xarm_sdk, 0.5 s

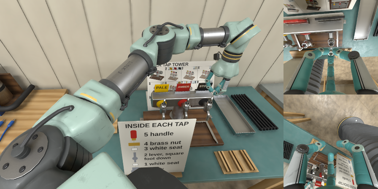R 396 -260 369, 0 0 -100, -79 62 0, 35, tips 0 -25 147, 22 13 147, -22 13 146. L 632 151 282, 0 0 -100, 96 -27 0, 11, tips 0 14 146, 12 -6 146, -11 -7 147. Base. Head 45 42. Camera 86 58 668, 52 53 -67, 71 -71 0
right.set_servo_cartesian([396.1, -260.1, 369.3, -179.9, 0.2, -128.0])
right.set_gripper_position(212)
right.move_thumb(0.0, -25.4, 147.0)
right.move_index(22.3, 12.9, 146.9)
right.move_middle(-22.3, 13.1, 146.5)
left.set_servo_cartesian([632.4, 151.4, 282.0, 179.9, 0.0, 74.3])
left.set_gripper_position(65)
left.move_thumb(0.0, 13.9, 145.9)
left.move_index(11.6, -6.0, 146.4)
left.move_middle(-11.5, -6.7, 146.9)
base.move(0.0, 0.0, 0.0)
head.move(44.9, 41.9)

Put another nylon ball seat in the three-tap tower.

right.set_servo_cartesian([396.1, -259.9, 369.3, -179.9, 0.2, -128.0])
right.move_thumb(0.0, -25.5, 147.0)
right.move_index(22.3, 13.1, 146.9)
right.move_middle(-22.7, 13.5, 146.7)
left.set_servo_cartesian([632.0, 149.8, 254.0, 179.9, 0.1, 74.3])
left.set_gripper_position(0)
left.move_thumb(0.0, 8.0, 143.2)
left.move_index(2.6, -1.0, 141.3)
left.move_middle(-2.4, -1.5, 141.5)
